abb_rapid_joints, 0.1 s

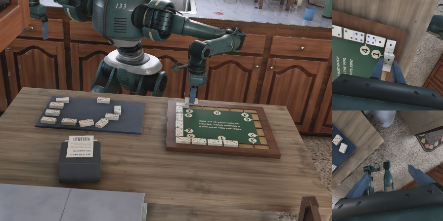R joints 120 53 -97 119 -66 97 -114, 364 -203 1063, 0 0 -100, 0 -100 0, 110. L joints 110 118 -106 127 -93 98 -52, 221 469 907, -2 -5 -100, -88 -47 5, 24. Torso joints 352. Base. Camera 1523 1001 1647, -78 -38 -50, -48 88 7
T_ROB_R: MoveAbsJ [120.4,53.4,-96.9,118.6,-65.7,96.7,-114.4], vmax, fine, tool0;
T_ROB_R: g_MoveTo 110.0;
T_ROB_L: MoveAbsJ [110.1,118.3,-105.5,127.3,-92.9,98.4,-51.7], vmax, fine, tool0;
T_ROB_L: g_MoveTo 23.9;
Set_torso [352.5];
Set_base [0.0,0.0,0.0];

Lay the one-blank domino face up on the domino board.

T_ROB_L: MoveAbsJ [108.9,120.3,-105.2,125.4,-93.8,97.7,-57.2], vmax, fine, tool0;
T_ROB_L: g_MoveTo 14.9;
